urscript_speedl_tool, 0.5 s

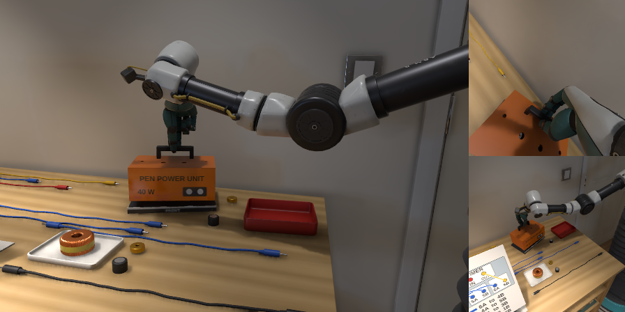R -143 181 839, 0 100 0, -12 0 99, 7, tips 15 35 124, 22 58 126, 6 58 125, -10 41 57, -21 40 52. Base. Camera 1138, 1 23 97, 100 -3 0

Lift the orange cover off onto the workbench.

speedl(in_tool([-0.001, -0.001, -0.022, 0.00, 0.00, 0.00]), a=5)
rq_move(255)
set_thumb([0.000, 0.000, 0.000])
set_index([0.000, 0.000, 0.000])
set_middle([0.000, 0.000, 0.000])
set_ring([0.000, 0.003, -0.002])
set_little([-0.002, 0.003, -0.003])
set_base([0.000, 0.000, 0.000])
